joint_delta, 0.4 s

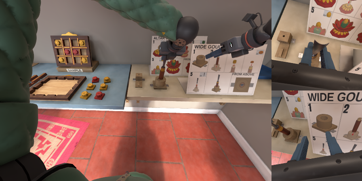R joints -24 113 41 131 -89 47 35, 658 -288 242, 64 34 -69, 47 -88 0, 44. L joints 131 18 -112 119 -103 78 109, 682 -66 206, 69 11 -71, 14 -99 -2, 19. Torso joints 444. Base. Camera 139 11 411, 74 13 -66, 18 -98 0

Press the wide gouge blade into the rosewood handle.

R503499501501501502500500 L503504508496517503485481 B500500500
